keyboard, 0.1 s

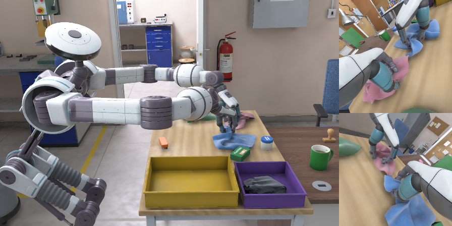R 272 732 1561, 9 100 4, 88 -9 47, 3, tips 22 47 152, 30 75 153, 5 66 155. L 311 736 1720, 3 100 -1, -69 2 73, 27, tips 23 -35 152, 30 -84 154, 6 -82 152. Base. Camera 757, -1 37 93, 100 3 0

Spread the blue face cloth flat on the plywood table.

R> a1 r2 s1 x3 L> z4
